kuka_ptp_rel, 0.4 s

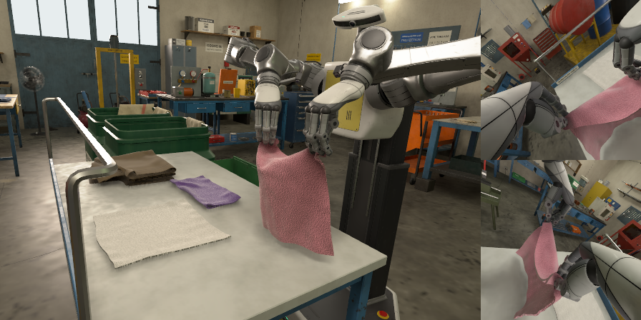R joints 102 21 -85 99 72 -50 52, 562 241 1071, 0 1 -100, 52 85 0, 1, tips 18 48 131, 22 65 136, 7 64 135, -11 57 131. L joints 55 104 -54 132 70 -59 62, 544 436 1089, -2 0 -100, -99 -11 2, 0, tips 19 -51 132, 28 -62 136, 5 -57 134, -11 -54 132. Torso joints 721. Base. Camera 977 976 1236, -40 -88 -26, -92 40 4

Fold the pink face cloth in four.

R: PTP_REL {A1 1.47, A2 0.84, A3 1.39, A4 -2.42, A5 3.83, A6 -1.27, A7 -3.05}
R: GRIP(0.0)
L: PTP_REL {A1 1.51, A2 -1.24, A3 1.03, A4 -1.38, A5 1.24, A6 -1.79, A7 -0.96}
